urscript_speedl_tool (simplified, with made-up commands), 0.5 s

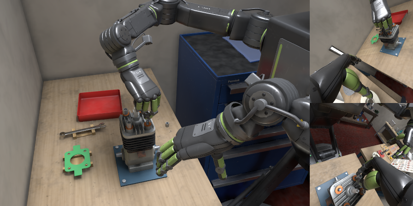R -24 480 635, -4 100 3, 73 4 -68, 3, tips 17 36 124, 25 55 126, 6 52 125, -10 43 56, -22 42 51. L 75 430 383, 0 100 0, 96 0 -28, 96, tips 15 12 123, 21 -106 124, 4 -106 125, -13 -107 122, -28 -104 102. Base. Camera 706, 0 57 82, 100 0 0

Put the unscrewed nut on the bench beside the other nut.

right: speedl(in_tool([0.084, -0.107, -0.049, 0.00, 0.02, 0.34]), a=5)
right: rq_move(255)
right: set_thumb([-0.002, -0.006, 0.004])
right: set_index([0.001, 0.006, 0.002])
right: set_middle([0.000, 0.003, 0.002])
right: set_ring([0.000, 0.000, 0.000])
right: set_little([0.000, 0.000, 0.000])
left: speedl(in_tool([0.000, 0.000, 0.000, 0.00, 0.00, 0.00]), a=5)
left: rq_move(0)
left: set_thumb([0.000, 0.000, 0.000])
left: set_index([0.000, 0.000, 0.000])
left: set_middle([0.000, 0.000, 0.000])
left: set_ring([0.000, 0.000, 0.000])
left: set_little([0.000, 0.000, 0.000])
set_base([0.000, 0.000, 0.000])
